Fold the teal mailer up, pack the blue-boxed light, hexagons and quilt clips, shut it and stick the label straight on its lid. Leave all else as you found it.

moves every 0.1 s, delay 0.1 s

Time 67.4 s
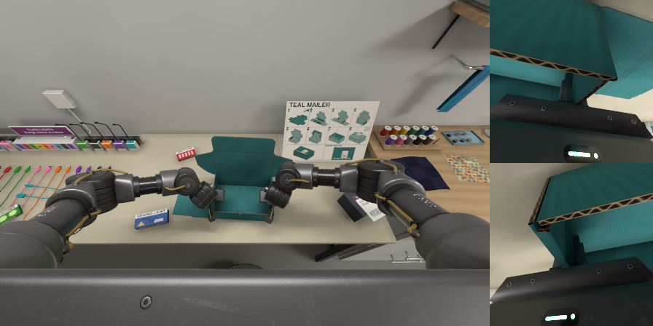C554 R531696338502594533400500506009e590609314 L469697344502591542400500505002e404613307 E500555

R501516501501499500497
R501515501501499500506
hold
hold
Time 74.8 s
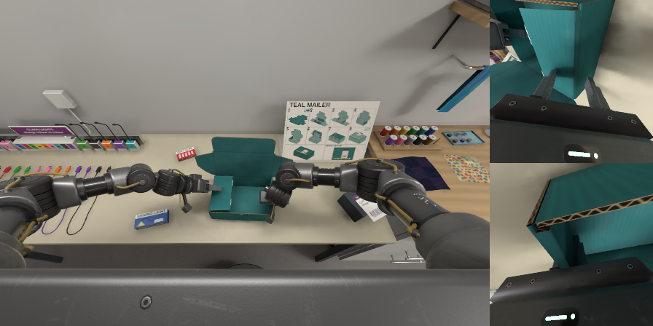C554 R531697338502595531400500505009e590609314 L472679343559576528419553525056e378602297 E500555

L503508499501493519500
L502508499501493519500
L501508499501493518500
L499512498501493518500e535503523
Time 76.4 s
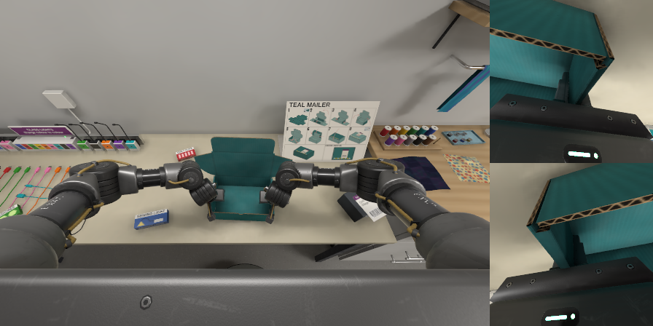C554 R531697338501595531400500504009e590609314 L469695341501594534400500504011e407609312 E500555

hold
L498504500
hold
hold
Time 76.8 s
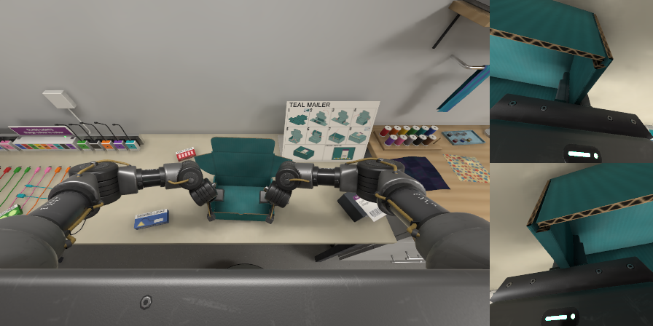C554 R531697338501595531400500504009e589609314 L468695341501594534400500504009e407609311 E500555

hold
hold
L498505500
L498507500
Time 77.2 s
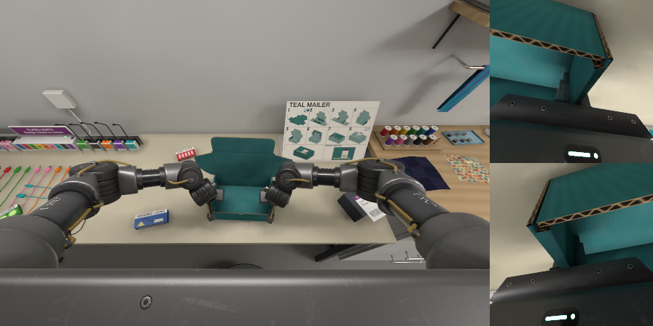C554 R531697338501595531400500505009e590609314 L468695341501594534400500504009e407609311 E500555

L498510500
L498513500
L498515500
L498517500
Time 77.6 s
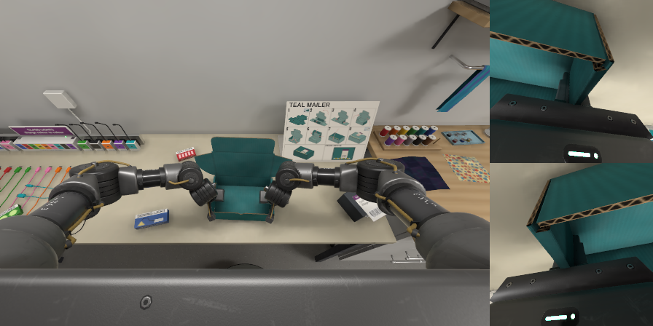C554 R531697338501595531400500505009e589609315 L468696342501594535400500504009e407609312 E500555

L498519500
L498518500500501500500
hold
hold
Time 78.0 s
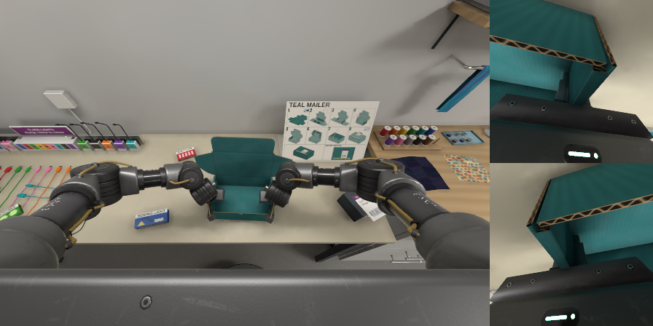C554 R531697339501595531400500505009e589609315 L468697342501594533400500504009e407609312 E500555

hold
hold
R500501501503500499513 L499509501502501500513e499501500
R500499500503500499531 L500502501502501500531
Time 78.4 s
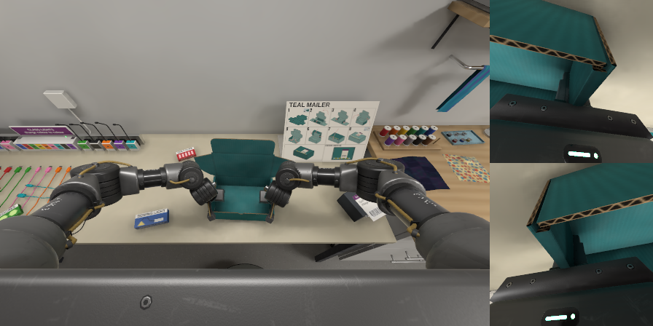C554 R531697339501595531400500505009e589609315 L468697341501595532400500504009e407609312 E500555

R500496500 L500497501
R500490500503500500529 L500491501503500499536
R500479500502499503500e509489503 L499479501502501497500
R501468501502499506511e517483505 L499468500501502494517
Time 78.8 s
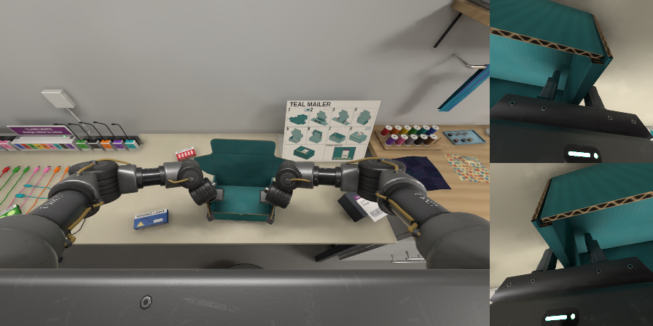C555 R531694337502594533400500504049e590608313 L468695340501594533400500505042e407608311 E500555

R501465500501497509500 L500464500500504491500
R500466500501496512510 L501466500500504488511
R499466500501495513500 L501467500500505486500
R499468500501495513500 L501468500500505487500
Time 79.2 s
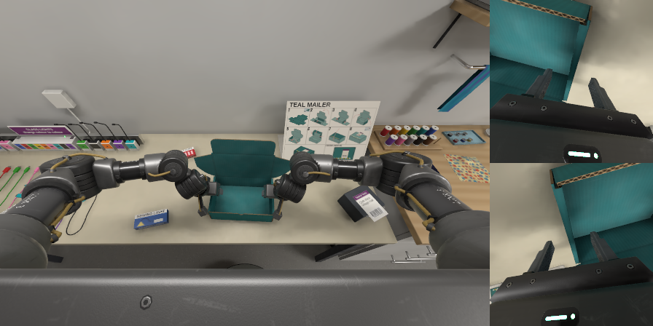C555 R531679337487593534401486500070e600602314 L468680340516593533401514510070e397602311 E500555

R499479500500496509500 L501479500500503492500
hold
R500500500500500501500 L501500500499500499500
hold
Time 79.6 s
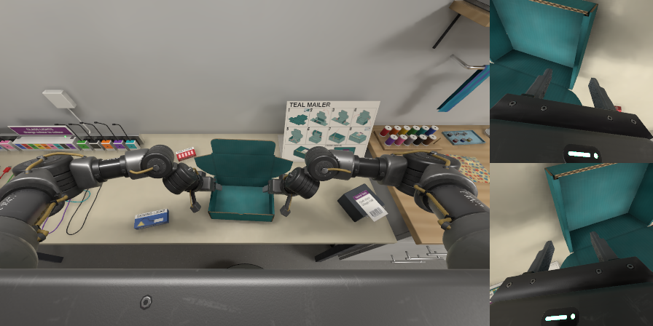C554 R531672337476591534403476496070e610598312 L469672341527591532404523513070e388598308 E500555

hold
hold
hold
R501501499 L500501499
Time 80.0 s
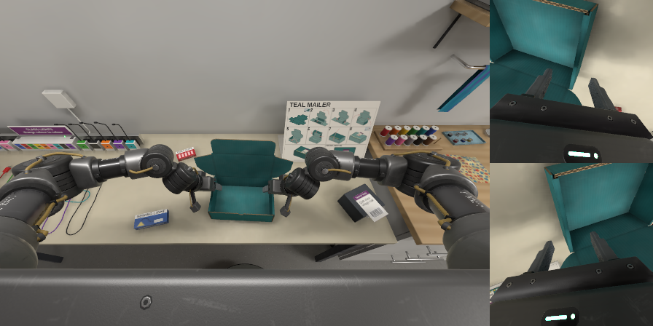C555 R531672337476591534403476496070e611599311 L469673340527591532404524513070e388598308 E500555

L499501499
L499501499
hold
hold
L487501495501508502503e487493495
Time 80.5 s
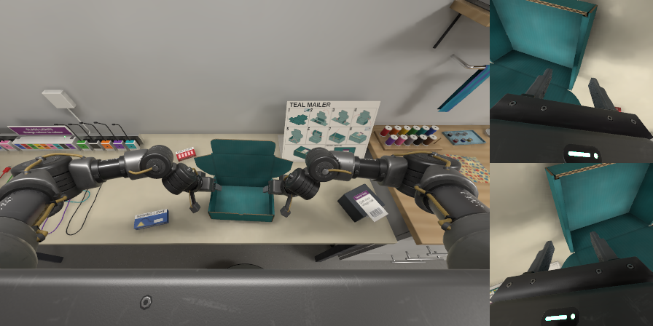C555 R531672337476591534403476496070e611599311 L468673340527591532404524513070e388598308 E500555

L473502490501516503505
L461502486502521504500
R499500499 L456502483502524505508
L453503482502526506500
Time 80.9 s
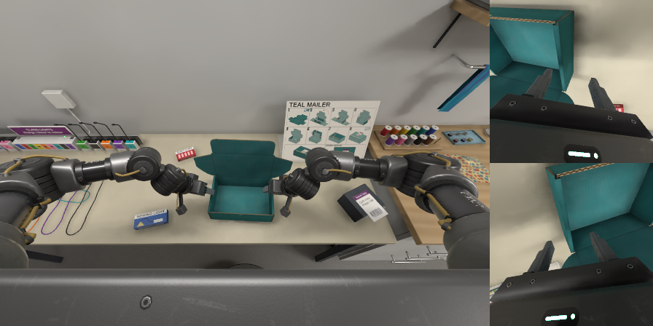C555 R531673337476591534403476496070e610599311 L459673336529592528407520531070e379594303 E500555

L454503482502526506511
L455503482502526505500
L454502483502526505503e473479476
L453503483502526506500
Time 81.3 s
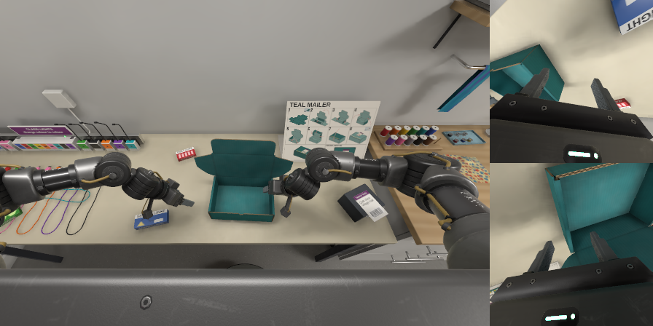C555 R531673337476591534403476496070e611599311 L440674329530593520424512564081e365588292 E500555

L453503483502526506503
L453503483502525506500
L454502484502525506500
L461504485502524505500
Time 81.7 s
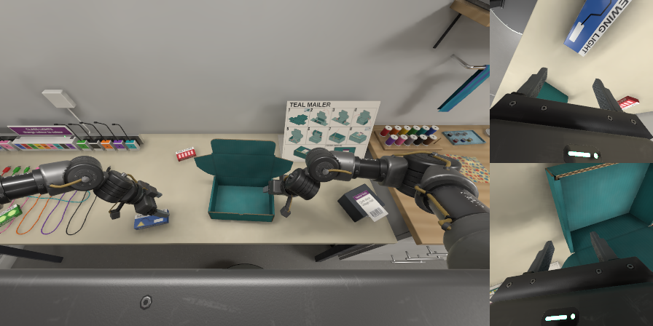C555 R531672337476591534403476496070e611599311 L421675322528595511451504587087e357580282 E500555

L468508488501521504500
L479513492501512503500
L487517496500504502503
L494521498
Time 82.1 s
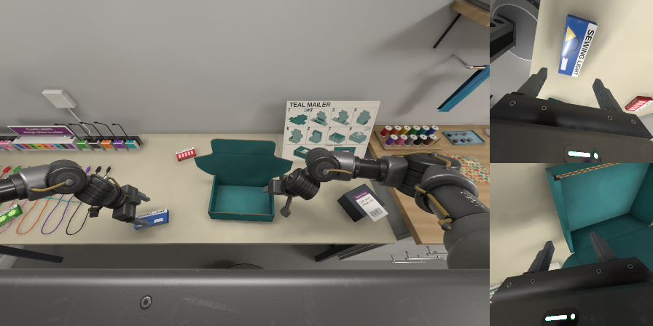C554 R531672337476591534403476496070e611599311 L408678318526596506476500597087e353577277 E500555

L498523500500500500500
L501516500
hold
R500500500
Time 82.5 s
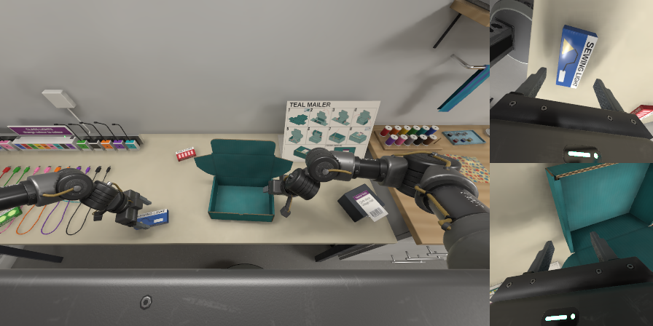C555 R531672337476591534403476496070e611599311 L405687317525597505478500597090e355581277 E500555

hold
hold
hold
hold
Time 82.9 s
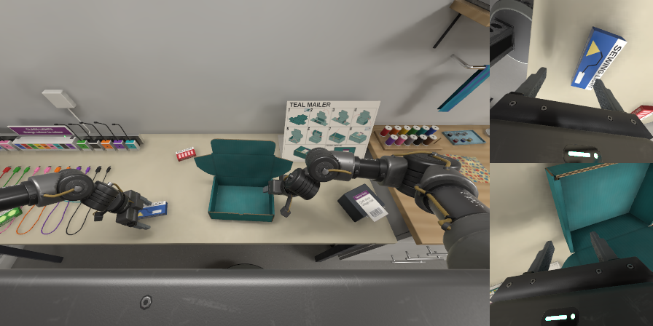C555 R531672337476591534403476496070e611599311 L406687317525597506477500597090e355581277 E500555

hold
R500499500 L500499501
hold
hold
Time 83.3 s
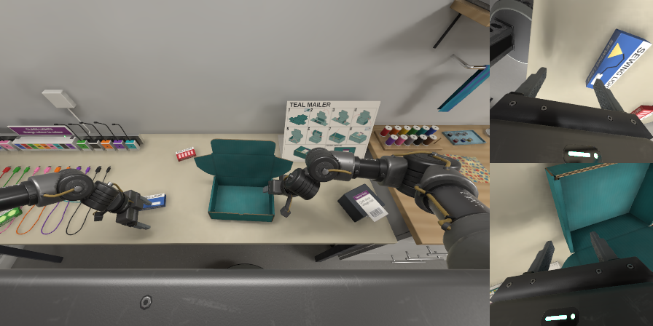C555 R531672337476591534403476496070e611599311 L406687317525597506477500597090e355581277 E500555

hold
L495500512500501500500
L489500524500503500500e506497514
L487500530500504500500
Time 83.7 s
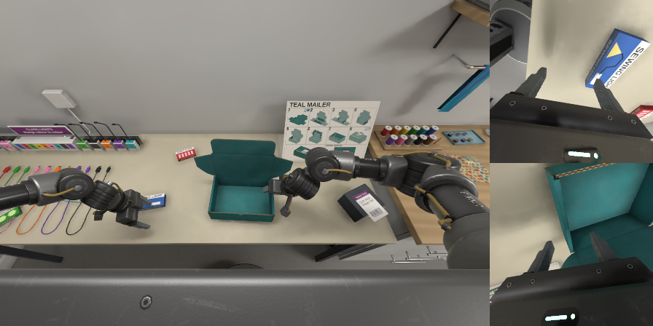C555 R531672337476591534403476496070e611599311 L405687317525597506478500597090e355581278 E500555

R500501501 L487500529500503500500
L490500524500502500500
L492499517500502501500
L496499509
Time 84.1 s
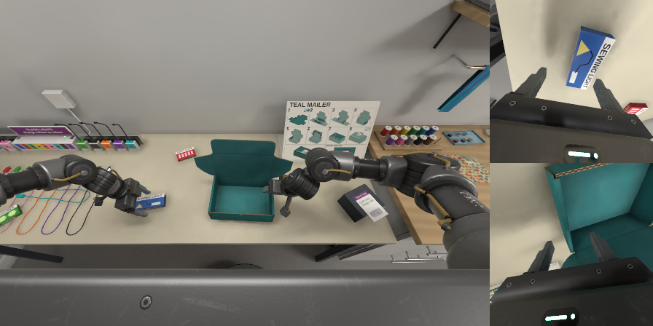C555 R531673337476591534403476496070e611599311 L400687330526597504482500598090e358581284 E500555

hold
L500500500
hold
hold
L498507503500499500500
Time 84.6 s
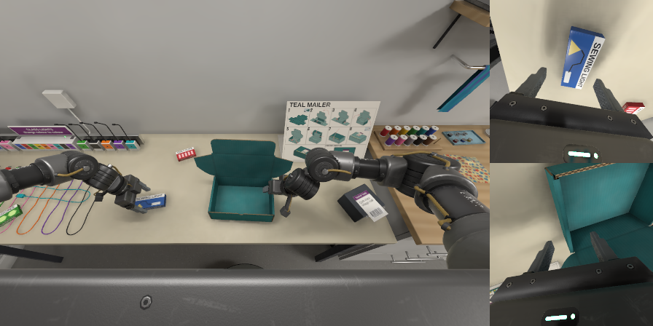C555 R531673337476591534403476496070e611599311 L399687333525597504484500599090e359581286 E500555

L497514506500499500494
L497519506500499500500
L498519505500499500482
L499516502
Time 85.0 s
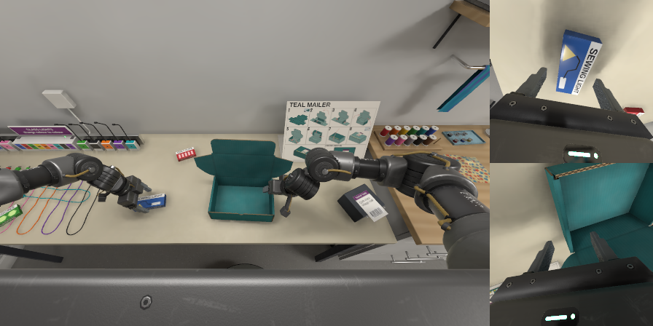C555 R531673337476591534403476496070e611599311 L398693335525597504482500598082e361584288 E500555

L500512500
L500506499
L500502499
hold
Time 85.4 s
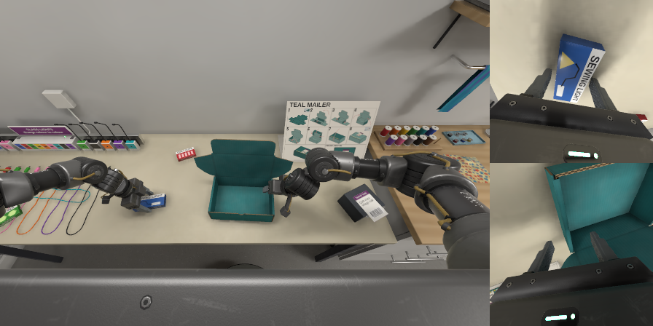C555 R531673337476591534403476496070e611599311 L398697335525597504482500598072e364588289 E500555

L500500500501500500481
hold
L500500500
hold
L500500500500500500496
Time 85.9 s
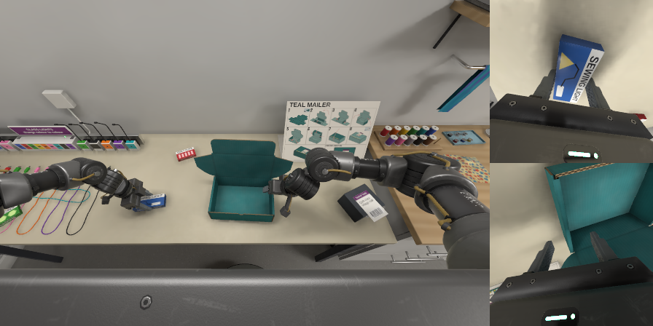C555 R531673337476591534403476496070e611599311 L397697335525597505482500598055e363588289 E500555

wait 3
L500492500
L500483500
L501474501
L502469500
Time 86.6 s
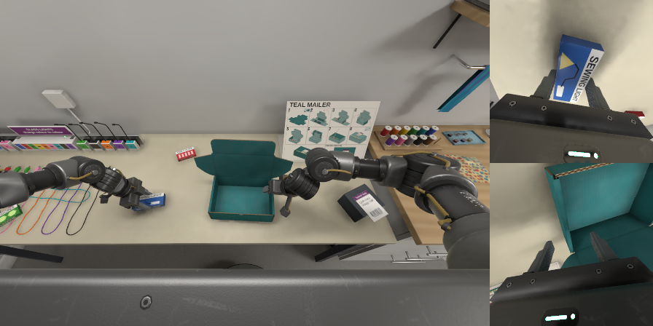C555 R531673337476591534403476496070e611599311 L397695335525597505482499598055e362586288 E500555

L506467500
L511469499
L522474500499501499500e499488505
L533480500499502498500e504492511
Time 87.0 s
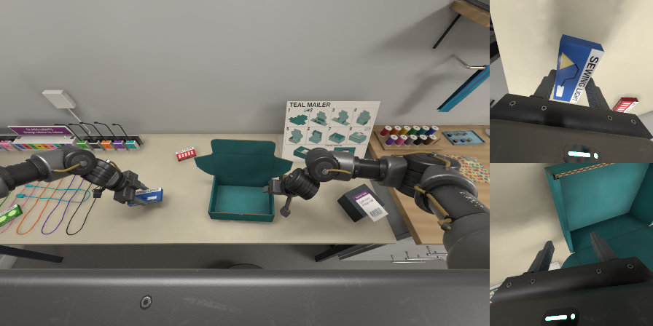C555 R531673337476591534403476496070e611599311 L399683335525597505482499598055e359579286 E500555

L543485500500503498500
L548488499500504498500
L551489500500504498500
L551489500500503498500
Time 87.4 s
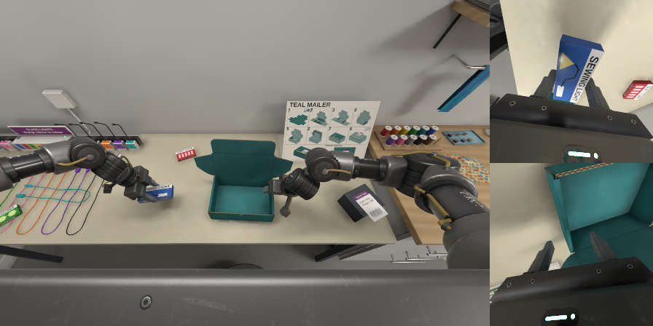C555 R531673337476591534403476496070e611599311 L416674335527596504486500599055e361578291 E500555

L550490500500503498500
L551491500500504498500
L552492500500504498500e526505526
L551492500500503498500e528505526
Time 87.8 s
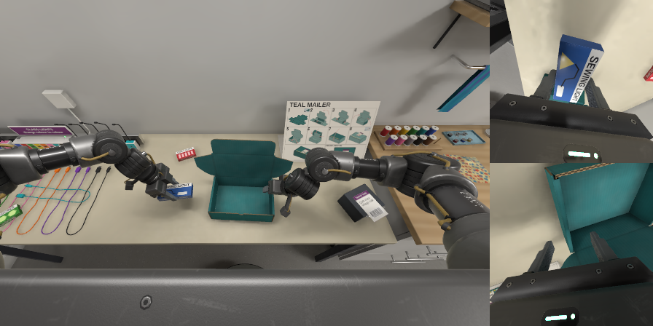C555 R531673337476591534403476496070e611599311 L434671335530595503490500599055e370581301 E500555

L551493500500503498500e530506525
L551495499501503498500e532507524
L551496499501503498500
L551497499500503498500
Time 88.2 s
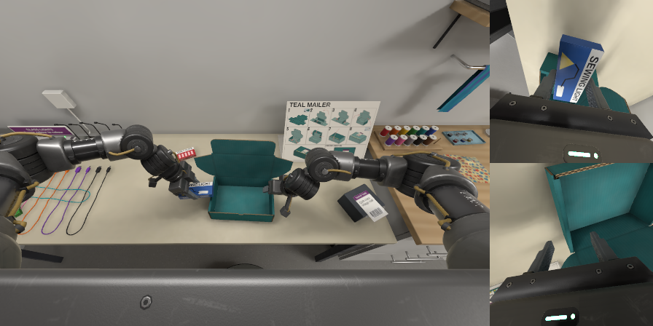C555 R531673337476591534403476496070e611599311 L458667335532595502495500600055e382583311 E500555

L551497500500504498500
L552497500500504498500
L551497500500503498500
L549497500501503498500
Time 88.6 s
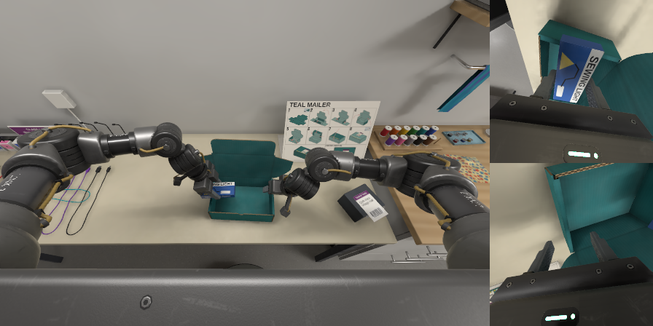C555 R531673337476591534403476496070e611599311 L479666335535594500500500600055e398587320 E500555

L543502500501503499500
L533509500500502499500
L521520499500501503500e529507505
L511530499500501506500
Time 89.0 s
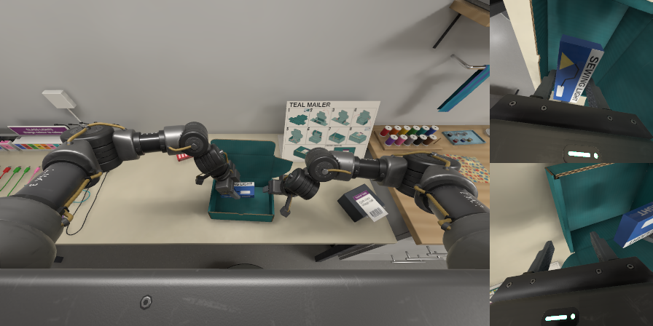C555 R531673337476591534403476496070e610599311 L497668335536593499504500600055e413590324 E500555

L504538500501500508500
L500543500500500508500
L499540500
L499534500
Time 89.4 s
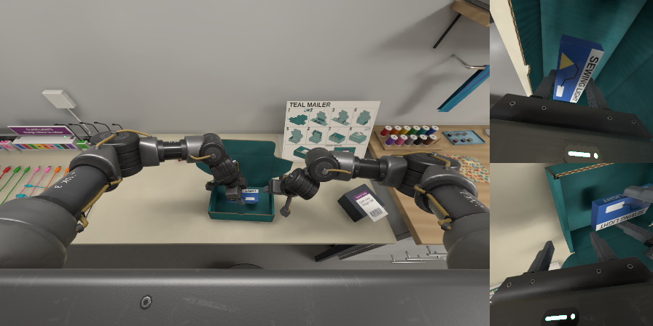C555 R531673337476591534403476496070e610599311 L500680335528596499505500600055e425596324 E500555

L498527500501500500500
L499523499501500500521
L500513500
hold
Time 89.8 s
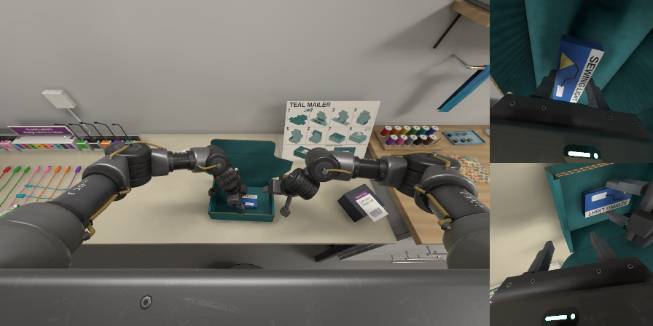C555 R531673337476591534403476496070e611599311 L500694335526597499505500600055e428602321 E500555

hold
hold
hold
hold
hold
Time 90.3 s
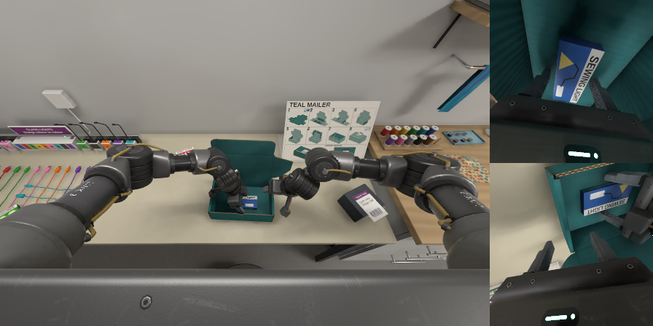C555 R531673337476591534403476496070e610599311 L500696335526597499505500600076e428603320 E500555

R500496497501492499503 L500488500
R500492493502483498505 L500474500
R500489490503476497500e510487502 L501459500500500498500e487478510
R499488487503473496500 L501452499500500495500e481475510
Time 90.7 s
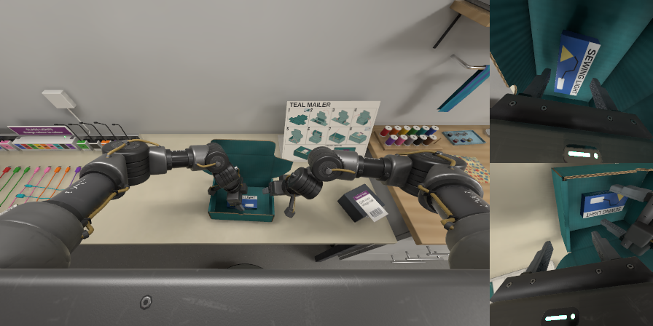C555 R531671335472591532404478481075e612598311 L500689335526597499505500600076e427600322 E500555

R500487487503471496500 L497450500500500492500
R499487486503470496505 L489458499499499491503
R499487487503470496500 L478469499499496493500
R500487487503471496500 L467480499498493496504
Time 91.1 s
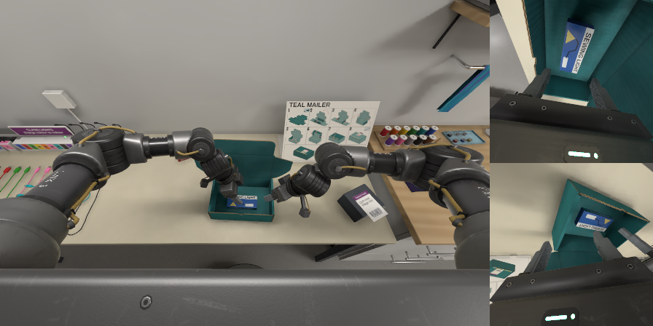C555 R531666331467591525417484447080e616592312 L498672335535594500504499600076e416592324 E500555

R500487487504471496500 L456490499498491497500
R500487486504470496505 L450496498498490497500
R500486486503470496500 L447499497498490498500
R501486486503471496500 L447498498498491498504e452492474
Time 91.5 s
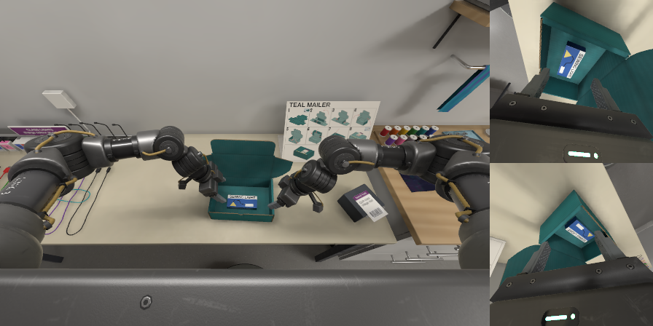C555 R531660324463592513451493413085e617587313 L479667334540592502490502600080e396589318 E500555

R501488488503473497500 L448498499498491498500e455489473
R501490489503475497505 L449499499498491498500
R501491491502479497500 L449499498498490498500
R501493493502483497500e495488508 L448499498499490498504
